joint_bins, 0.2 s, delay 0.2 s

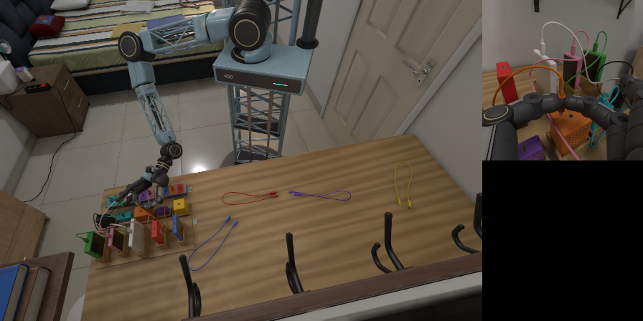R joints 85 99 37 109 118 53 -129, 654 -311 132, 99 -5 -16, -5 -100 -1, 2, tips 0 -14 159, 30 93 177, 0 10 162, -30 92 177. Torso joints 727. Camera 904 253 1016, -54 -21 -81, -31 95 -4

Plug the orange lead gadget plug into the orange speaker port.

128 128 128 128 128 127 128 0 128 128 128 128 128 128 128 128 128 128 128 128 127
